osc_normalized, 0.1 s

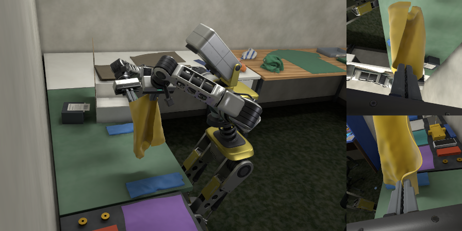R 457 -25 291, -13 87 -48, 99 14 0, 2. L 433 127 399, -7 -60 -80, 99 -12 0, 2. Base. Camera 790 1038 895, -38 -78 -50, -92 38 11

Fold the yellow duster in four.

[0.015, -0.070, 0.000, -0.098, -0.024, -0.029, 0.95, 0.034, -0.021, -0.073, 0.034, 0.002, 0.017, 0.95, 0.000, 0.000, 0.000]
